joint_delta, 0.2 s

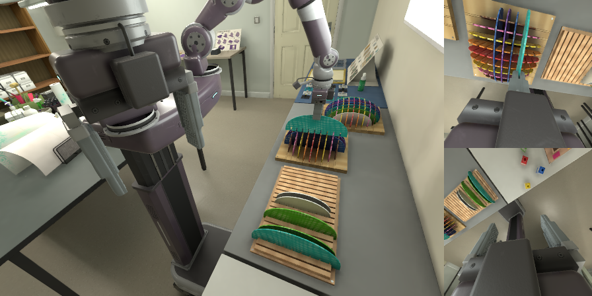R joints 36 -8 19 115 0 55 -10, 290 -352 476, 0 0 -100, -43 -90 0, 94. L joints 19 48 22 85 0 24 -22, 463 326 192, 0 0 -100, -6 -100 0, 2. Torso joints 949. Base. Camera 451 -490 613, -39 72 -58, 91 39 -13

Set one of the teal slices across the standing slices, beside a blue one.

L499513503492500492501498 B500500500
